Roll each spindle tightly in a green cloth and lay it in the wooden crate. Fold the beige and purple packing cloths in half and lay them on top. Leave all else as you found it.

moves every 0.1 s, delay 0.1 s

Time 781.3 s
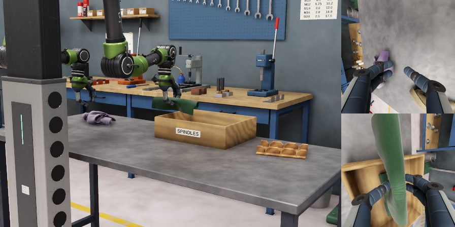C510 R506571752533584544550445567023t500480645i512520647m488520647e450524668 L401577777530587540448550431023t500521645i512481647m488481647e335518703

B502491500
B502492500
B501493500
B501494500
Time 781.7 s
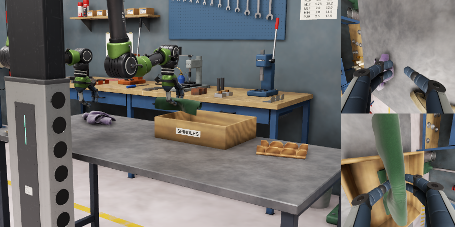C510 R510571751533584543550445567023t500480645i512520647m488520647e453524666 L404577775530587539448550431023t500521645i512481647m488481647e339518702

B501495500
B501496500
hold
hold
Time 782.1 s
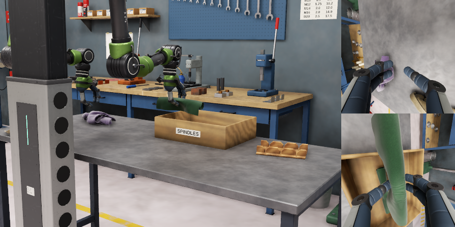C510 R512571750533584543550445567023t500480645i512520647m488520647e455524665 L406577774530587539448550431023t500521645i512481647m488481647e341518701

B500499500
B501498500
B501496500
B501494500
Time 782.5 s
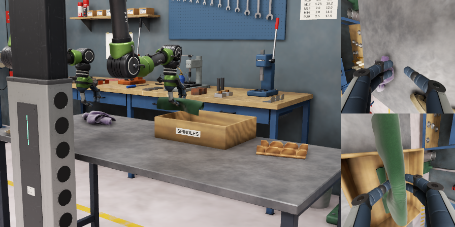C510 R512571750533584543550445567023t500480645i512520647m488520647e456524665 L406577774530587539448550431023t500521645i512481647m488481647e341518700

B501493500
B502492500
B502491500
B502490500
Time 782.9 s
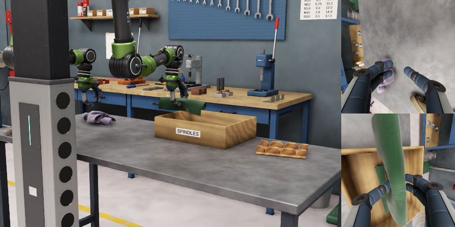C510 R514571749533584543550445567023t500480645i512520647m488520647e458524664 L409577773530587539448550431023t500521645i512481647m488481647e343518699

B502490500
B502490500
B502489500
B503489500
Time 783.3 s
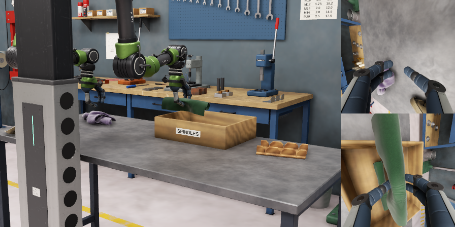C510 R518571747533584543550445567023t500480645i512520647m488520647e462524662 L413577771530587539448550431023t500521645i512481647m488481647e347518697

B503489500
B502490500
B502491500
B502492500
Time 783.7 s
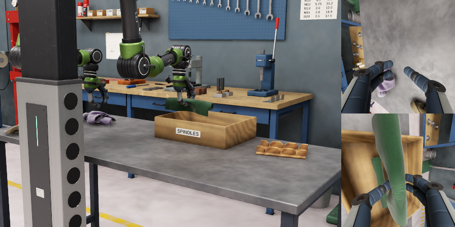C510 R523571745533584543550445567023t500480645i512520647m488520647e466524660 L417577769530587539448550431023t500521645i512481647m488481647e351518695

B502493499
B501494500
B501496500
B500497500
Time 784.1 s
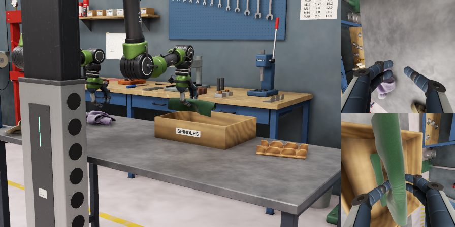C510 R525571744533584543550445567023t500480645i512520647m488520647e469524659 L420577768530587539448550431023t500521645i512481647m488481647e354518694

hold
B500499500
B501498500
B501497500
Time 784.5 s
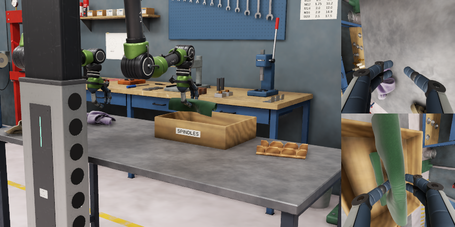C510 R526571743533584543550445567023t500480645i512520647m488520647e470524659 L421577768530587539448550431023t500521645i512481647m488481647e355518694

B501495500
B501494500
B502492500
B502491500
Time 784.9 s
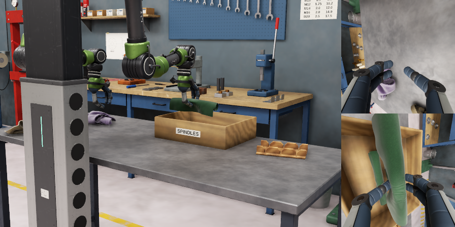C510 R528571743533584543550445567023t500480645i512520647m488520647e471524658 L422577767530587539448550431023t500521645i512481647m488481647e357518693

B502490500
B502490500
B502490500
B502490500
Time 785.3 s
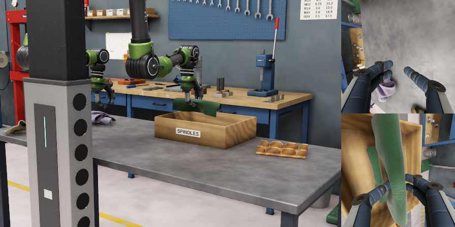C510 R531571741533584543550445567023t500480645i512520647m488520647e475524656 L426577765530587539448550431023t500521645i512481647m488481647e360518691

B502490500
B502490500
B502490500
B502491500
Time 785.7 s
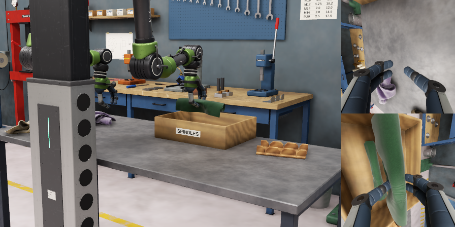C510 R535571739533584543550445567023t500480645i512520647m488520647e479524654 L430577764530587539448550431023t500521645i512481647m488481647e364518690

B502492500
B502494500
B501495500
B501497500
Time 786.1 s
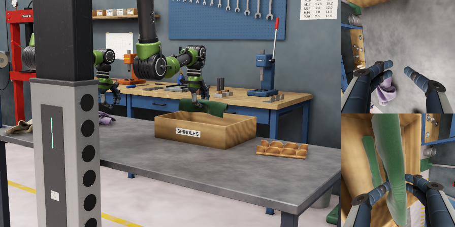C510 R538571737533584543550445567023t500480645i512520647m488520647e482524653 L433577762530587539448550431023t500521645i512481647m488481647e367518688

hold
hold
hold
R499498499 L499500499
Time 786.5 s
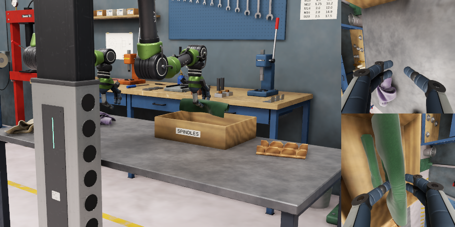C510 R539571737533584543550445567023t500480645i512520647m488520647e483524653 L434577762530587539448550431023t500521645i512481647m488481647e368518688

R499503499e500506500 L499505499e500506500
R499512499e500514500 L499514499e500515500
R499522499e500523500 L499523499e500523500
R499528499e500527500 L499529499e500527500
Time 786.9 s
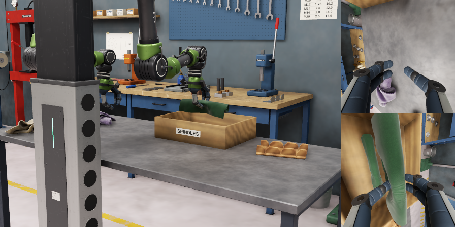C510 R539572737533584543550445567023t500480645i512520647m488520647e483526653 L433578762530587539448550431023t500521645i512481647m488481647e368520688

R499529499e500528500 L499531499e500528501
R499526499e500528500 L499528499e500528501
R499518498e500524500 L499520499e500524501
hold
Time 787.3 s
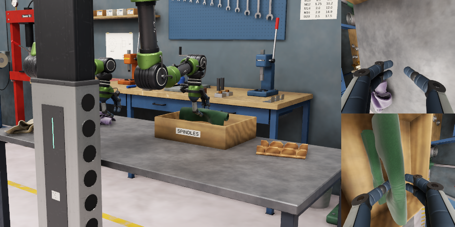C510 R539582737533584543550445567023t500480645i512520647m488520647e483534653 L433588762530587539448550431023t500521645i512481647m488481647e368528688

hold
R499498499
hold
hold
hold
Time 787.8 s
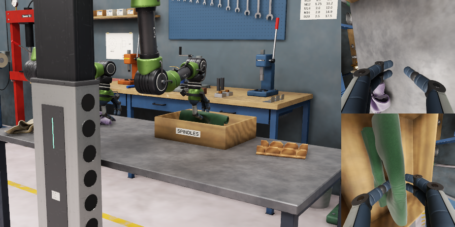C510 R539585737533584543550445567023t500480645i512520647m488520647e483538653 L433591762530587539448550431023t500521645i512481647m488481647e368532688

R502498503
R505499508
R510499515
R513500520
R516501525
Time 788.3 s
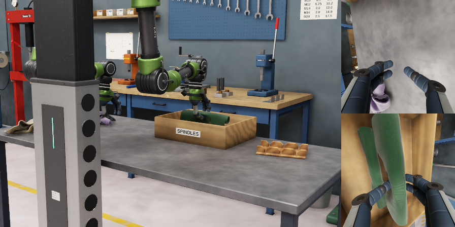C510 R541585739533584543550445567023t500480645i512520647m488520647e484538655 L433591762530587539448550431023t500521645i512481647m488481647e368532688

R519501528
R520502530
R521503531
R520507530500499500500
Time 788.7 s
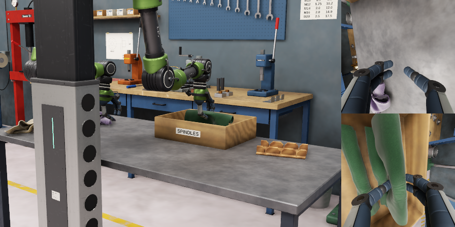C510 R547586748533584543550446567023t500480645i512520647m488520647e490536664 L433591762530587539448550431023t500521645i512481647m488481647e368532688

R520510528499499501500
R517514524
R514516519499500501500
R509516512499500501500
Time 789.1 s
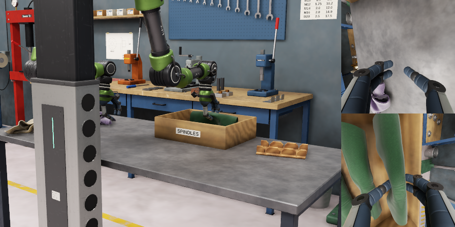C510 R553590758532585543550447568023t500480645i512520647m488520647e497532674 L433591762530587539448550431023t500521645i512481647m488481647e368532688

R505514507499500501500
R502508502
hold
hold
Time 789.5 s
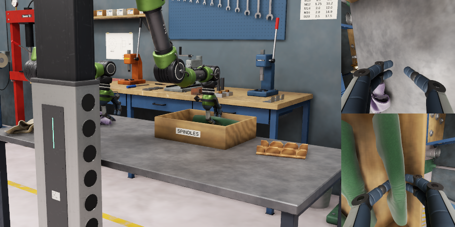C510 R556595762531585542551448569023t500480645i512520647m488520647e500530679 L433591762530587539448550431023t500521645i512481647m488481647e368532688

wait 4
R499497500
hold
hold
R499500499
R499503499
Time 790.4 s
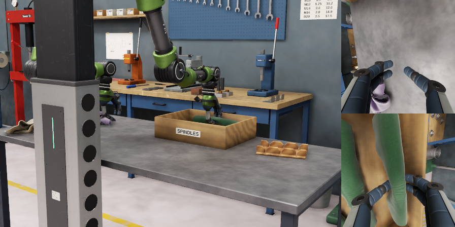C510 R556596762531586542551448569023t500480645i512520647m488520647e500530679 L433591762530587539448550431023t500521645i512481647m488481647e368532688

R499507499
R499508498499500500500
R497507496498500501500
R495505494497500502500
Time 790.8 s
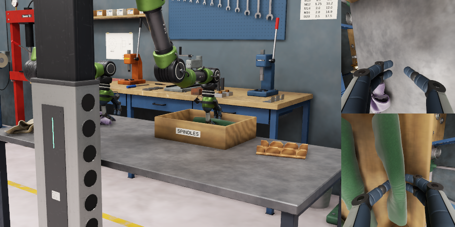C510 R556598762531586542551448569023t500480645i512520647m488520647e500530679 L433591762530587539448550431023t500521645i512481647m488481647e368532688

R493503492495500504500
R493502491492500506500
R494503491489500508500
R495504493487500509500
